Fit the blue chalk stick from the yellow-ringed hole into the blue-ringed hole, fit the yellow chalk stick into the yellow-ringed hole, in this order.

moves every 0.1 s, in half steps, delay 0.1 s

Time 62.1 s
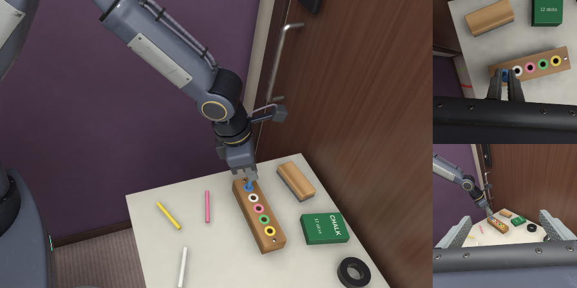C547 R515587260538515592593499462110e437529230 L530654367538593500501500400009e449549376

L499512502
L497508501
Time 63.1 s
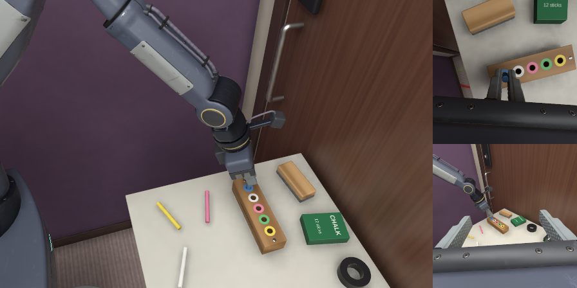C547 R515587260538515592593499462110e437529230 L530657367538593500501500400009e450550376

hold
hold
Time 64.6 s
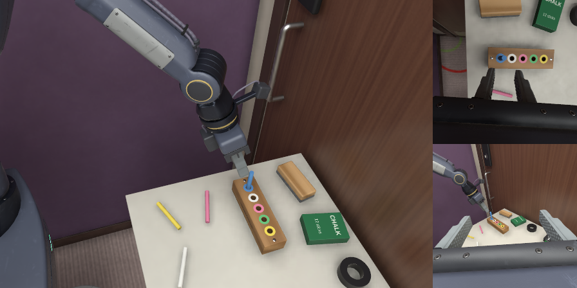C547 R515587260538515592593499462110e437529230 L520645365536593494539480410032e438541376

L457504490466438508504
L456504489465438510500
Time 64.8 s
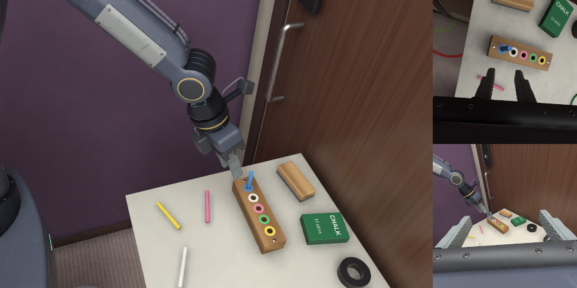C547 R515587260538515592593499462110e437529230 L516646363535593491558471424036e436539376

L457504490466438511503
L456506489467436514500
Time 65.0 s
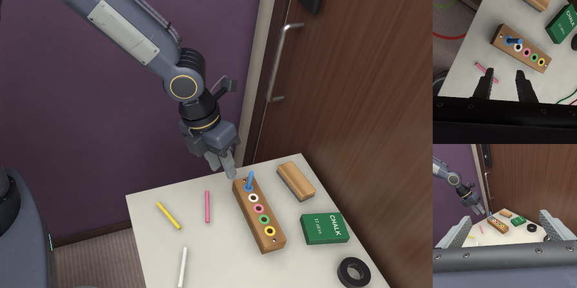C547 R515587260538515592593499462110e437529230 L513646362535593488570466438036e435539376

L458504488467440514500
L458504488467440514500
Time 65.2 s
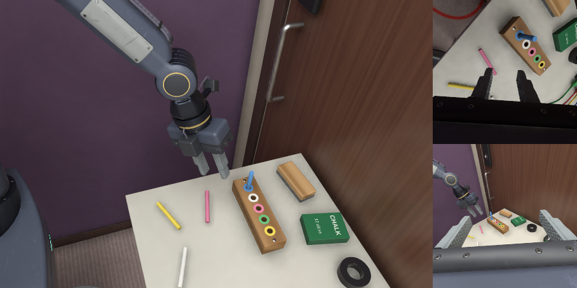C547 R515587260538515592593499462110e437529230 L508647361533593485584463461039e433538376

L456506489468438516504
L454506488469440519500
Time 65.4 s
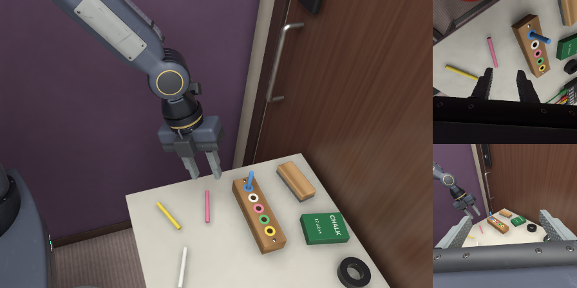C547 R515587260538515592593499462110e437529230 L504647360532593481592464484039e431537376

L454510488469440519500
L456518489471444518500
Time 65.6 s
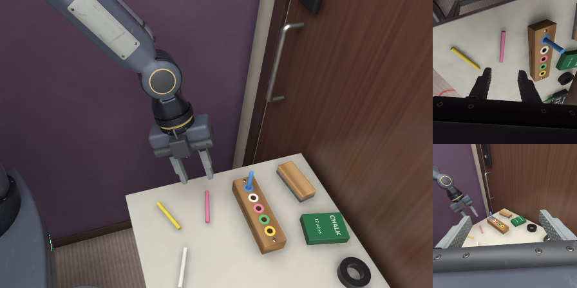C547 R515587260538515592593499462110e437529230 L500648359531592477595471509043e429536376

L452526487474446518500
L450536488477452517500
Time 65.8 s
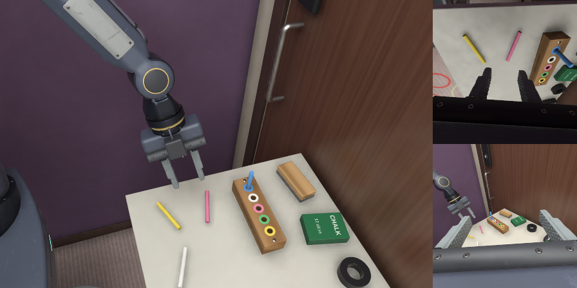C547 R515587260538515592593499462110e437529230 L494651357530592473591481537043e428536377

L450542488478458515500
L457538490483468514500
